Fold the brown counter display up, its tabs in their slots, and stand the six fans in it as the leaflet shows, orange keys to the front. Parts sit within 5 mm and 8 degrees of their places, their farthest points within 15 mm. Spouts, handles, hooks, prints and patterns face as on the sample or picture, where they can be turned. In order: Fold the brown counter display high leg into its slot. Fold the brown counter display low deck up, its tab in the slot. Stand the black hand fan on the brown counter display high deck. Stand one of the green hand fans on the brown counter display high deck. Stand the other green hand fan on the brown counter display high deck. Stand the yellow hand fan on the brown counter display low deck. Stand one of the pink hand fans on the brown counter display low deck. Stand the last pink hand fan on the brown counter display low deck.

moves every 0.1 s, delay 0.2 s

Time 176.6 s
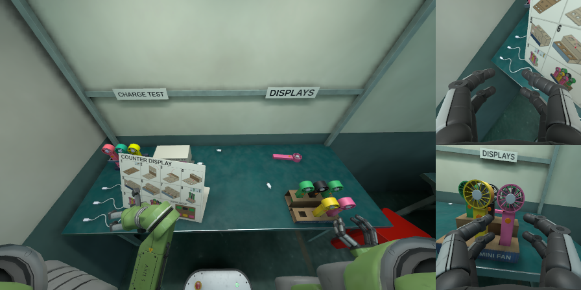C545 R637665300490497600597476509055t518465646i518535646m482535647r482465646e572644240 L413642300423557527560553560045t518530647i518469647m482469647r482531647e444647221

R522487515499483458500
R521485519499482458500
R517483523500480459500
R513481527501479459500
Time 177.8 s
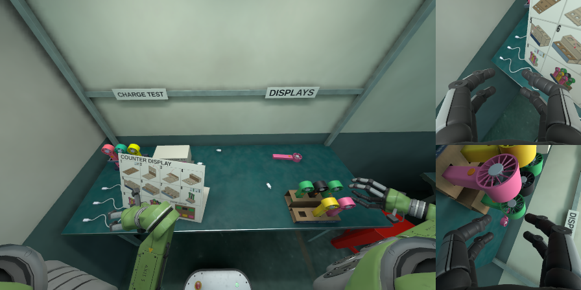C545 R647648330444553564447418521056t518464646i518536646m482536647r482464646e610616265 L413642300423557527560553560045t518530647i518469647m482469647r482531647e443647220

R492492515501487486500
hold
R499499499501499499500
hold
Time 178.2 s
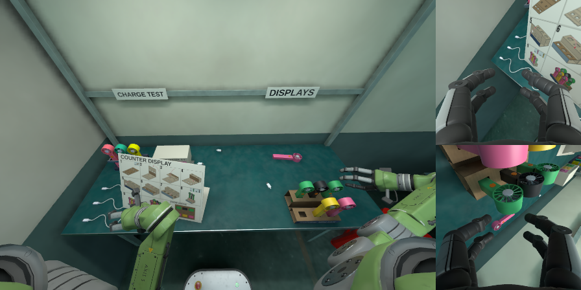C545 R644644339445566551424435503056t518464646i518536646m482536647r482464646e610612272 L413642300423557527560553560045t518530647i518469647m482469647r482531647e443647220

R499499499
hold
B500497502
B499490507
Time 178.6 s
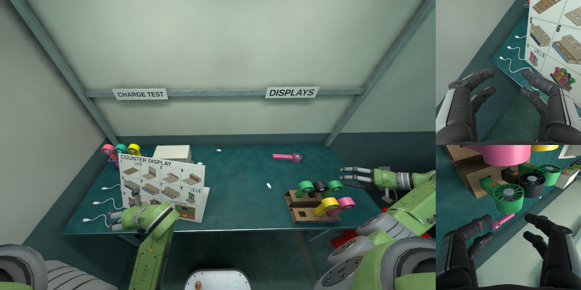C545 R644644339445566551424435502056t518464646i518536646m482536647r482464646e610612272 L413642300423557527560553560045t518530647i518469647m482469647r482531647e443647220

B499481514
B500472520
B500463526
B500456531
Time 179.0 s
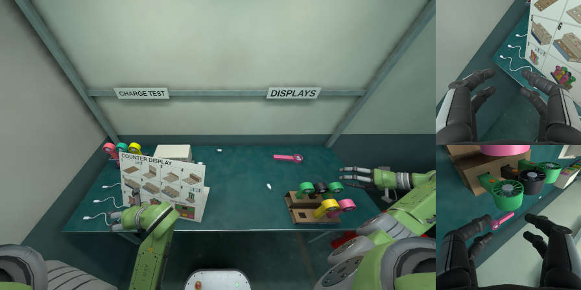C545 R645643339445566552424435502056t518464646i518536646m482536647r482464646e613612273 L414642300423558527560553560045t518530647i518469647m482469647r482531647e447647220

B500450536
B500446539
B500442542
B501441543
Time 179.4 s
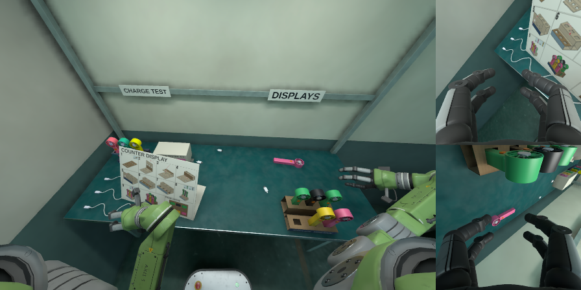C545 R644644339445566552424435502056t518464646i518536646m482536647r482464646e612612274 L413642300423557527560553560045t518530647i518469647m482469647r482531647e446647220

B501441543
B501442542
B501444540
B500449537
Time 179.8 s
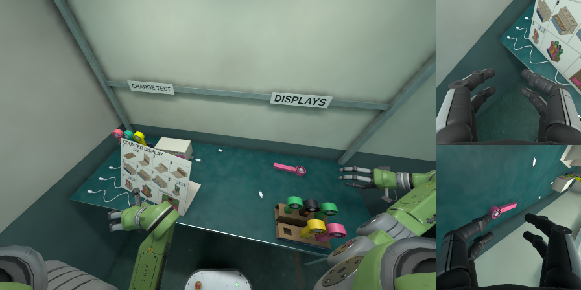C545 R644644339445566551424435502056t518464646i518536646m482536647r482464646e612612274 L413642300423557527560553560045t518530647i518469647m482469647r482531647e446647220

B500455533
B500462528
B500469522
B499478516
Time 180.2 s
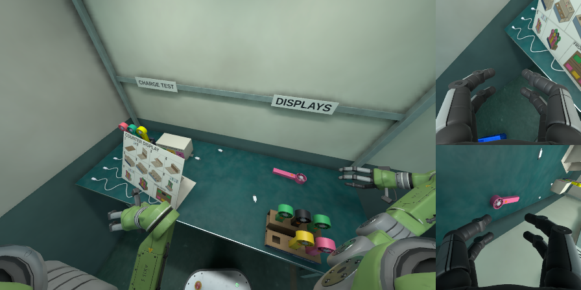C545 R643644339445566551424435502056t518464646i518536646m482536647r482464646e610612273 L412641300423557527560553560045t518530647i518469647m482469647r482531647e444647220

B500487509
hold
R497497498
hold
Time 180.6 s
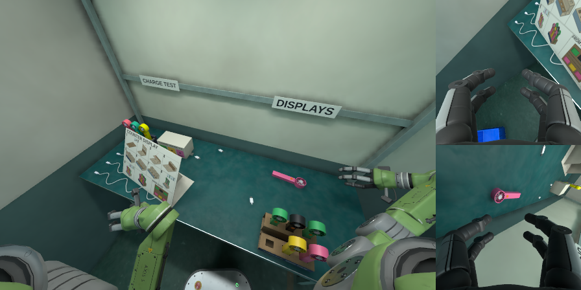C545 R643644339445566551424435502056t518464646i518536646m482536647r482464646e608612272 L412641300423557527560553560045t518530647i518469647m482469647r482531647e442647220

hold
hold
hold
hold
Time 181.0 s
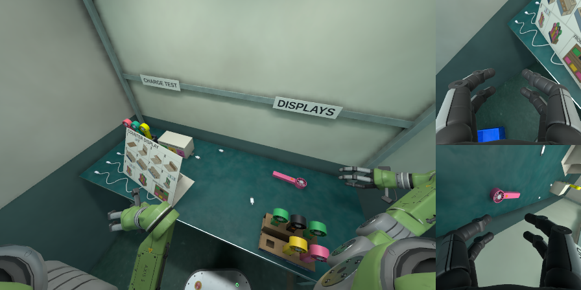C545 R644644339445566551424435502056t518464646i518536646m482536647r482464646e611612272 L413642300423557527560553560045t518530647i518469647m482469647r482531647e444647220

hold
hold
hold
R490505506500492493500
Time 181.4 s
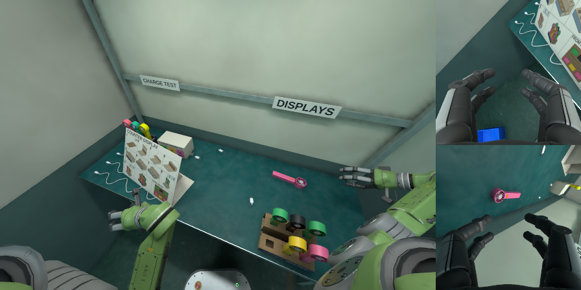C545 R644644339445566551424435503056t518464646i518536646m482536647r482464646e610612272 L413642300423557527560553560045t518530647i518469647m482469647r482531647e443647220

R480512515501483486500
R470518523501475481500
R465522526501471478500
R461525528500467475500
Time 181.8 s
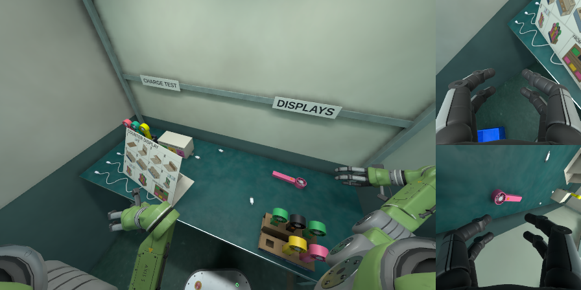C545 R639648343446572544417445490056t518464646i518536646m482536647r482464646e606614278 L413642300423557527560553560045t518530647i518469647m482469647r482531647e443647221

R458526528500465474500
R457526527500464474500
R459526525499465474500
R464525521499468476500
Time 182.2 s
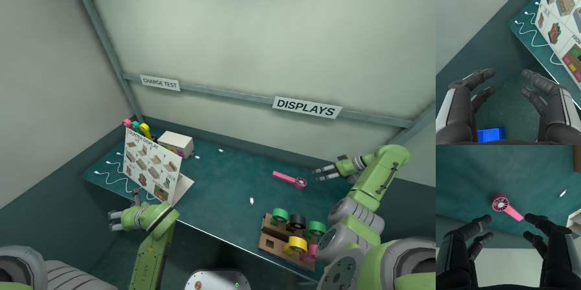C545 R624659354460589520418475449056t518464646i518536646m482536647r482464646e593619289 L413642300423557527560553560045t518530647i518469647m482469647r482531647e443647220

R469525517499472480500
R477524512499478484500
R485523508500484488500
R492520503500491493500
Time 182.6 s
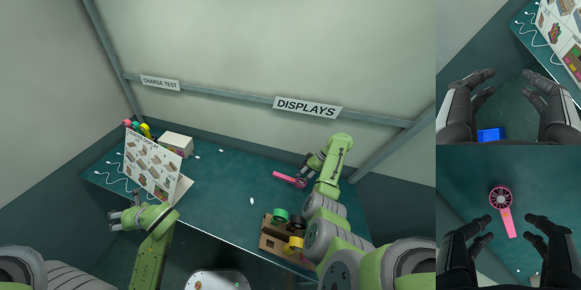C545 R611671363484599506444496417056t518464646i518536646m482536647r482464646e580625294 L413642300423557527560553560045t518530647i518469647m482469647r482531647e444647220

R496517500
R498509500
R499503499
hold
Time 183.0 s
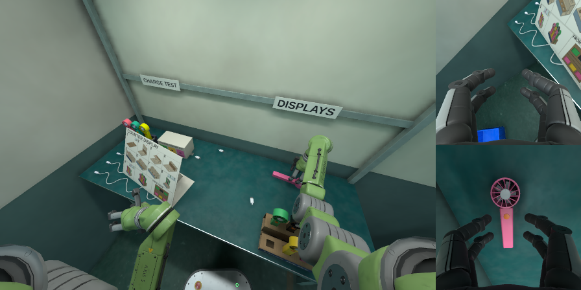C545 R608679364492600504453500412056t518464646i518536646m482536647r482464646e577627294 L413642300423557527560553560045t518530647i518469647m482469647r482531647e443647220

hold
hold
hold
hold
R500498499
